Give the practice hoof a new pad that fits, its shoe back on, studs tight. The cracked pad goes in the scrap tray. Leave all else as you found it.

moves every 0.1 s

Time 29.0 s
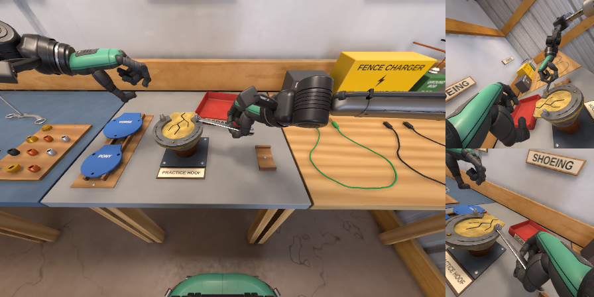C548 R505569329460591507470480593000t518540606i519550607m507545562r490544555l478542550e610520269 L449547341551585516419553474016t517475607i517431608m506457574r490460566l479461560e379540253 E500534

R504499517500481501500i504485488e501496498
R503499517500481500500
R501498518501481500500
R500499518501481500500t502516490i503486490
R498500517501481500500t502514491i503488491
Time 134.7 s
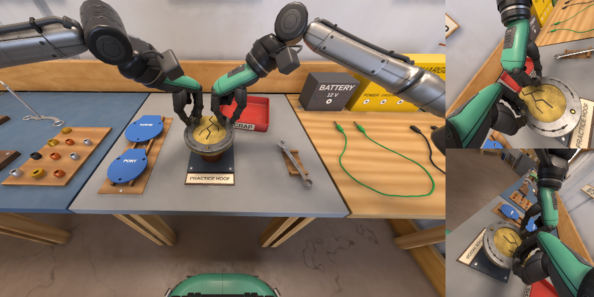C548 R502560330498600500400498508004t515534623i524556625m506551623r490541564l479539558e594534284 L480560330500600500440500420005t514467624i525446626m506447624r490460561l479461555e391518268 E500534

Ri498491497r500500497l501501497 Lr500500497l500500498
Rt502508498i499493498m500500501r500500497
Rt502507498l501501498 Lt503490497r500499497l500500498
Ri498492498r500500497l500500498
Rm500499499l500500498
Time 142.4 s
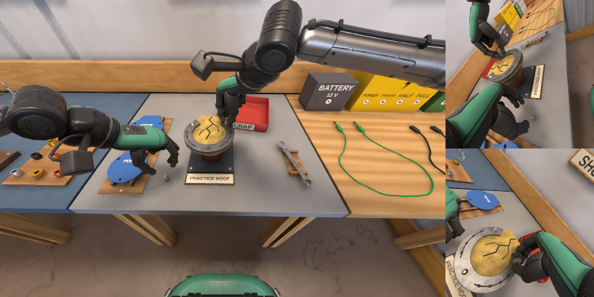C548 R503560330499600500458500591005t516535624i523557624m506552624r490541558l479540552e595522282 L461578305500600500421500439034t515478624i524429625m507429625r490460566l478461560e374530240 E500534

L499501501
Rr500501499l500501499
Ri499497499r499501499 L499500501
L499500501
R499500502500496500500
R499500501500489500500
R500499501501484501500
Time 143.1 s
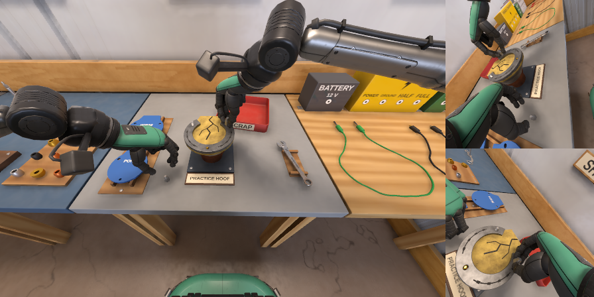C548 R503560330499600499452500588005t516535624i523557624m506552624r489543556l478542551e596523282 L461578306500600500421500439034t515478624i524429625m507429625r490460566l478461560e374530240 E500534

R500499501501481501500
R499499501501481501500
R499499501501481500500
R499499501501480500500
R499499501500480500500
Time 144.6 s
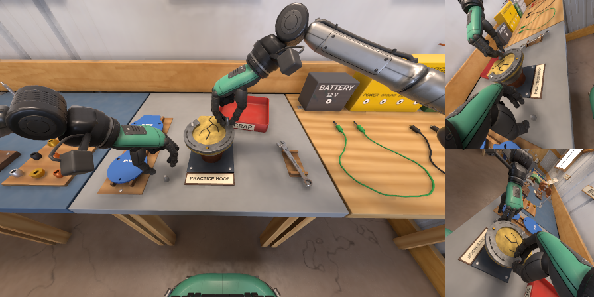C548 R503560330498600500400498503004t517536624i523558624m506552624r489543556l478542551e594532284 L461578306500600500421500439034t515478624i524429625m507429625r490460566l478461560e374530240 E500534

R498499500500480500500
R498499500500481500500
R498499500501481500500t498514495i499495498m500497499r500501500
R498499500501481501500
R498499500500484501500
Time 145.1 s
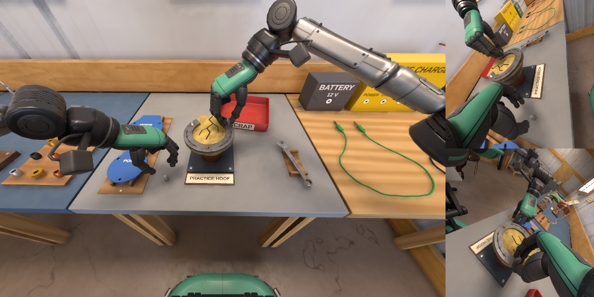C548 R503560330498600500404498473005t517536624i523558624m506552624r490543556l478542551e587534288 L461578306500600500421500439034t515478624i524429625m507429625r490460566l478461560e374530240 E500534

hold
hold
hold
R499499500501492500500
R499499499501485500500
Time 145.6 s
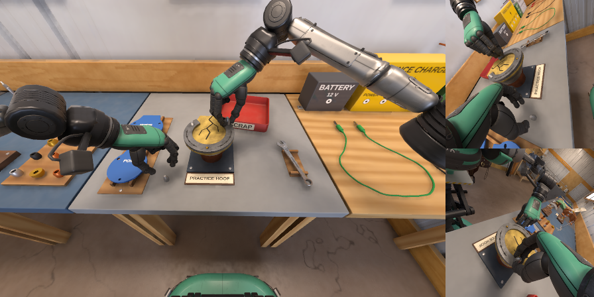C548 R503560330498600500408498460004t516536624i523558624m506552624r490543556l478542551e585534289 L461578306500600500421500439034t515478624i524429625m507429625r490460566l478461560e374530240 E500534

R499499499500481500500e484496506
R499499499500481500500
R499499499501480500500
R499499499501480500500
R499499499500481500500
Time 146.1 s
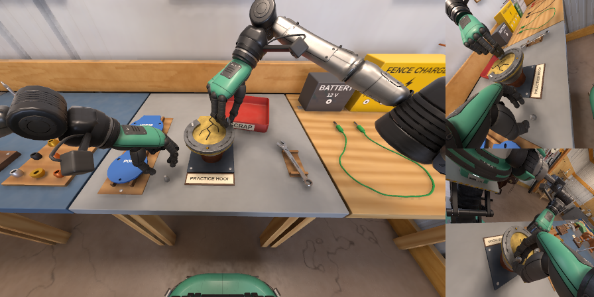C548 R503560330498600500427499432004t516536624i523558624m506552624r490543556l478542551e576533292 L461578306500600500421500439034t515478624i524429625m507429625r490460566l478461560e374530240 E500534

R499499499500481500500
R499499499500481500500
R499499499501481500500
R499499498501481500500e482493503
R499499498501480500500
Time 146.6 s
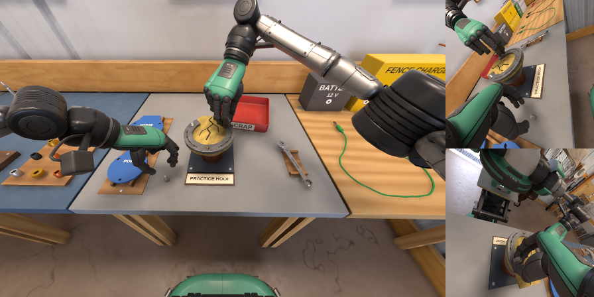C548 R502560329498600500453499412004t516536624i523558624m506552624r490543556l478542551e566532294 L461578306500600500421500439034t515478624i524429625m507429625r490460566l478461560e374530240 E500534

R499499498500480500500e482487502
R499499498500481500500
R499499498501481500500e484480500
R499499498501480500500e484472497
R499499498501481500500e482467496
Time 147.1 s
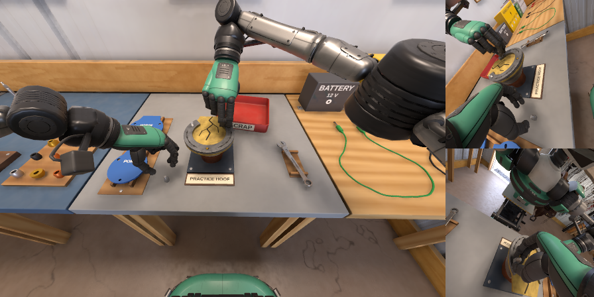C548 R502560329498600500485500401005t516536624i523558624m506552624r490543556l478542551e558523294 L461579306500600500421500439034t515478624i524429625m507429625r490460566l478461560e374530240 E500534

R500499498500481500500e481470494
R499499499500481500500e478472492
R499499498500481500500e476473491
R500499498501481500500e476476490 Le500501499
R500499499501482500500e477480490
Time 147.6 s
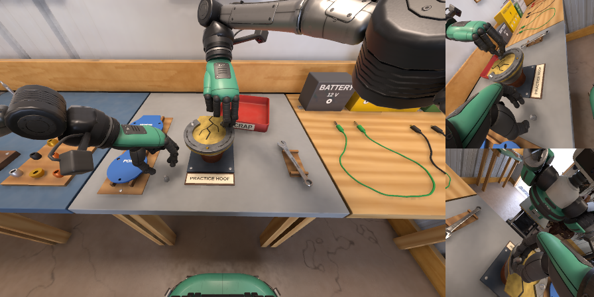C548 R503560329498600499518500402005t516536624i523558624m506552624r490543556l478542551e547509290 L461578306500600500421500439034t515478624i524429625m507429625r490460566l478461560e374530240 E500534

R500498499501488500500
hold
R500499499
hold
Rt499510497i500496499
Rt499504499i500499500m500499500
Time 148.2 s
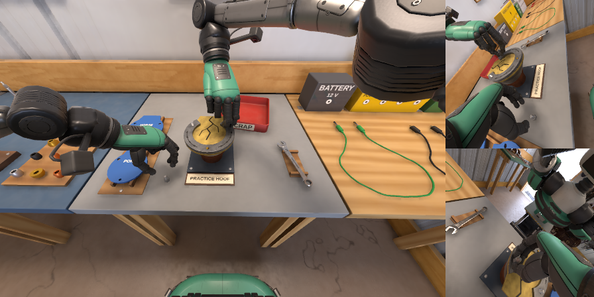C548 R502560329499600500525500403005t516535624i523558624m506552624r490543556l478542551e544506288 L461578306500600500421500439034t515478624i524429625m507429625r490460566l478461560e374530240 E500534

Rt500499500i500501500m500501500
Rt500499500m500502500
Rt500499500i500502500m500502500
Rt500498500i500503500m500503500
Rt499495499i500506500m500508500r500499501l500499501
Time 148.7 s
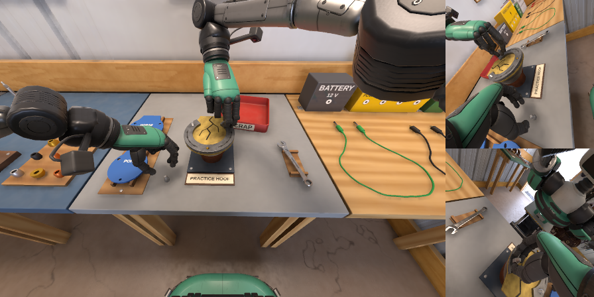C548 R502560329499600500525500403011t516532624i523562624m506555624r490543556l478542551e544506288 L461578306500600500421500439034t515478624i524429625m507429625r490460566l478461560e374530240 E500534

Rt499492500i500508501m500515500r500500503
Rt499494500m500512501r500499504l501498505
Ri500502501m500506501r501497505l501499504
Rr500498506l501499506
hold
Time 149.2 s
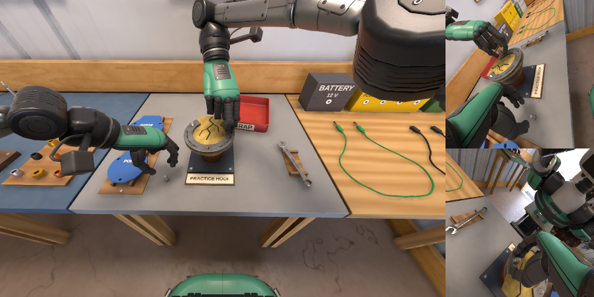C548 R502560329499600500525500403027t515526624i523568625m506568625r490540563l479539557e544506288 L461578306500600500421500439034t515478624i524429625m507429625r490460566l478461560e374530240 E500534

R500500500500503500500r500500503l500499504
R500500500499520500500i501500500r500500502l500500502e516506504
R500500499499539500500e538511509
R502500500499550500500e553517508
R502499500499553500500i500501500e560520505
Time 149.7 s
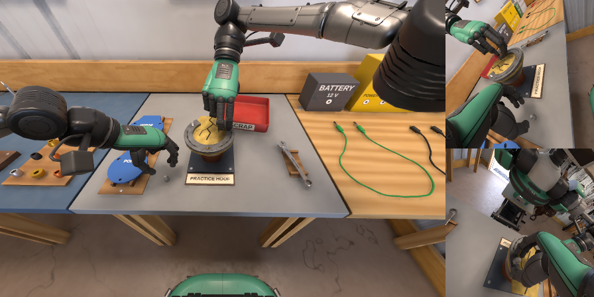C548 R502560329499600500481500402027t515525624i524567625m506568625r490540566l478539560e556510291 L461578306500600500421500439034t515478624i524429625m507429625r490460566l478461560e374530240 E500534

R501499500499553500500e562521498
R500499499499553501500
R500498500499553501500
R500498500499553501500
R500499499499553500500
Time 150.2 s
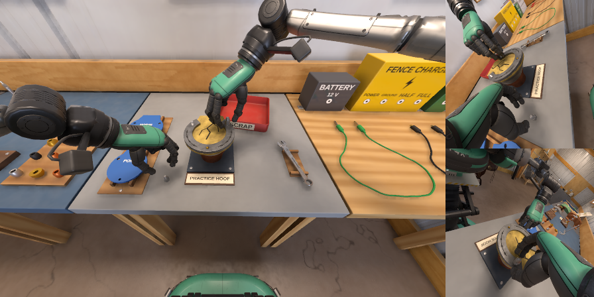C548 R503560329499600499406499466028t515525624i524568625m506568625r490540566l478539560e584514286 L461578306500600500421500439034t515478624i524429625m507429625r490460566l478461560e374530240 E500534

R500499499499553500500e535478473
R499498499500552501500
R499498499500552501500e513461472
R499500498499549501500
R499499499499547500500e482446473
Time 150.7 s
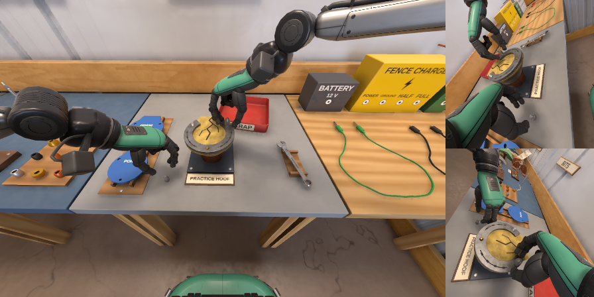C548 R502560329498600499411499545028t515525624i524568625m506568625r490540566l478539560e594499273 L461579306500600500421500439034t515478624i524429625m507429625r490460566l478461560e374530240 E500534

R498499499499545500500
R499499499499546499500
R500499499500538499500e450453473
R501499500501521499500
R500500501500507500500
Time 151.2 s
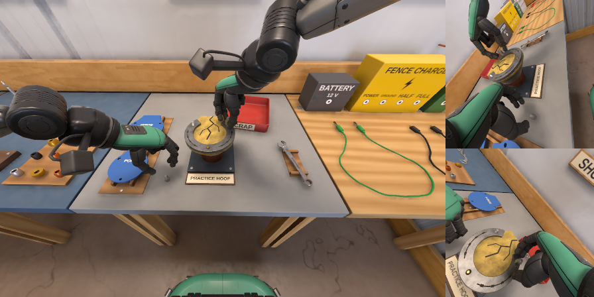C548 R503560329499600500458499591028t515525624i524568625m506568625r490540566l478539560e576475261 L461578306500600500421500439034t515478624i524429625m507429625r490460566l478461560e375530240 E500534

R501500501
hold
R500499500t500504500i500496500m500495500
R500500501
R501501502i500495500m500495500e504504504
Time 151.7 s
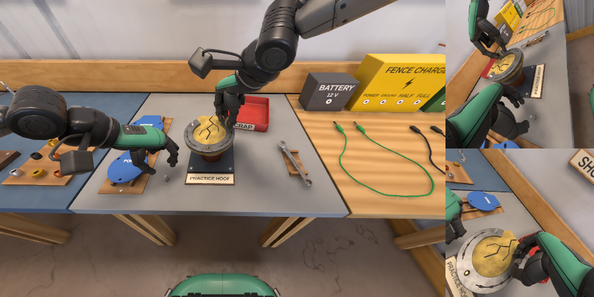C548 R503560329498600499458500591021t515529624i524565625m506564625r490540566l478539560e575475261 L461578306500600500421500439034t515478624i524429625m507429625r490460566l478461560e374530240 E500534

Rt500503500i500495500m500495500
Rt500503500i500495500m500495500
Ri500495500m500495500
Rt500503500i500495500m500495500
Rt500503500i500495500m500495500
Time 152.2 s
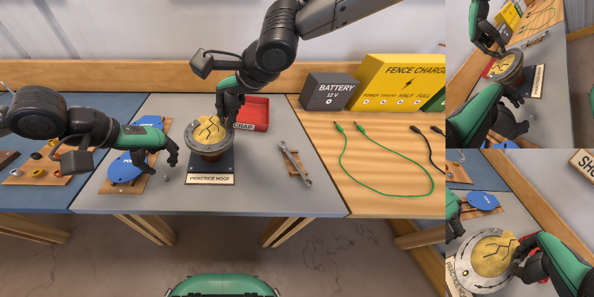C548 R503560330498600499458500591011t515532624i524558625m506557626r490540566l478539560e576476262 L461578306500600500421500439034t515478624i524429625m507429625r490460566l478461560e374530240 E500534

Rt500504500i500495500m500494500
R500499500500496500500t500499500i500495500m500499499
R500499500501489500500t500503499i499499499m500497498e520515509
R501500500501484500500t500510497i499497498m499494497r500500499l501500499e530526515
R502499500500482500500t501517495i498495497m499492496r500500497l501500497e532531516
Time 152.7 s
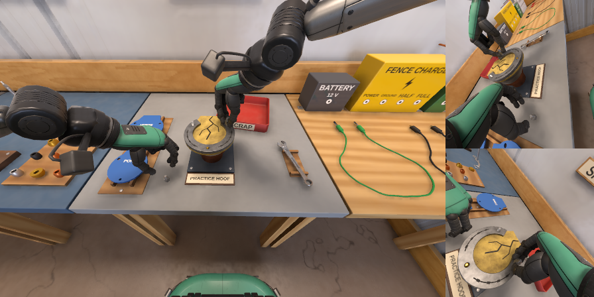C548 R503560330499600500444499583006t516533624i524554625m506555626r490540565l479539559e583481265 L461578306500600500421500439034t515478624i524429625m507429625r490460566l478461560e374530240 E500534

R501499500500481500500t501518494i498493497m499491496e529533515
R501499501501481501500r500500497l501500497e525533514
R501498501501481501500t499516495r500500497l501500498
R501498501500481500500l500500498
R501498502500481500500t498515495r500500497l500500498
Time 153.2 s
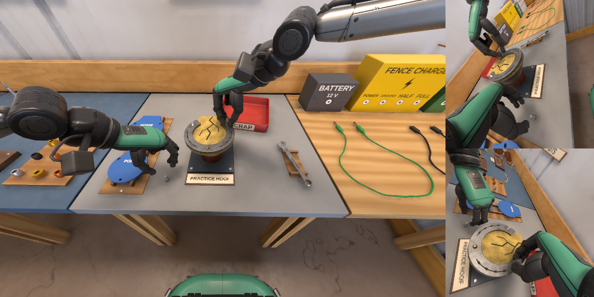C548 R503560329499600500420499560005t517534624i523554625m506554626r490540561l479539555e594496272 L461579306500600500421500439034t515478624i524429625m507429625r490460566l478461560e374530240 E500534

R501498502500481500500
R501498502501481501500t497516494r500501497l500501498
R501498502501481501500
R501499501500481500500
R500499502500481500500r500501498l500501498
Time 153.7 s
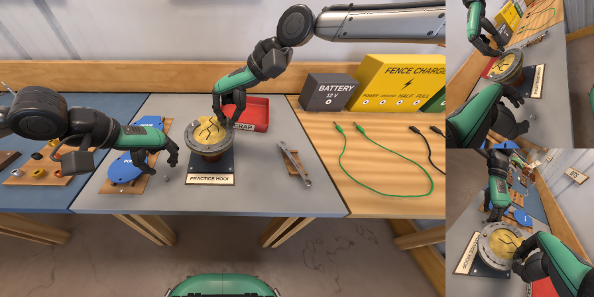C547 R503560330499600499405499530005t516535624i523554625m506555626r490541558l479540553e596507277 L461578306500600500421500439034t515478624i524429625m507429625r490460566l478461560e374530240 E500534

R500500502500481500500
R500500501501481500500
R500500501501481500500t498515495r499501499e493509508
R499500501500481501500
R499500501500481500500
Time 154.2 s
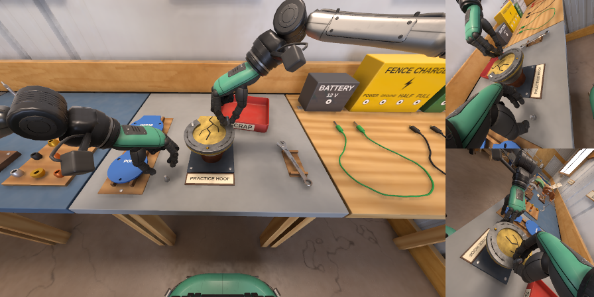C548 R503560329498600499400498496003t514535624i523554625m505554625r490542556l478541551e593513281 L461578306500600500421500439034t515478624i524429625m507429625r490460566l478461560e374530240 E500534

R500500501500481500500
R499499501501481500500
R499499501501481500500e486504509
R499499501500485500500
R499500501500492500500
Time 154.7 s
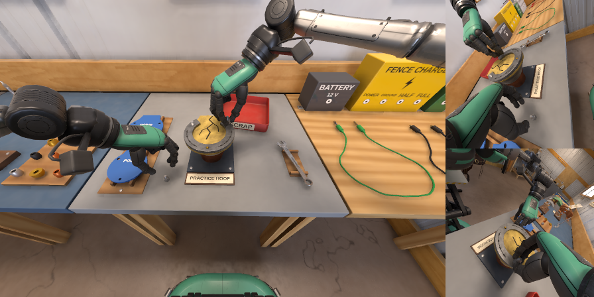C548 R503559329498600500405498469003t514536624i524554625m505554625r490542556l478541551e588516285 L461578306500600500421500439034t515478624i524429625m507429625r490460566l478461560e374530240 E500534

hold
Rt501514495r500501500l500501500
hold
R499499501500497500500
R499499501500489500500
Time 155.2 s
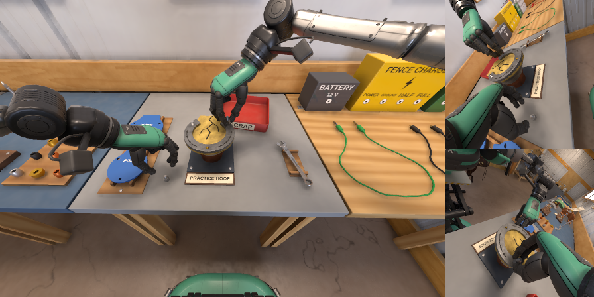C548 R503559329498600500407498463003t514536624i524554625m505554625r490543556l478542551e587517286 L461578306500600500421500439034t515478624i524429625m507429625r490460566l478461560e374530240 E500534

R499499501500483500500
R499499501501481500500
R499499501501481500500e482501507
R499498501501481500500
R499496501500482499500
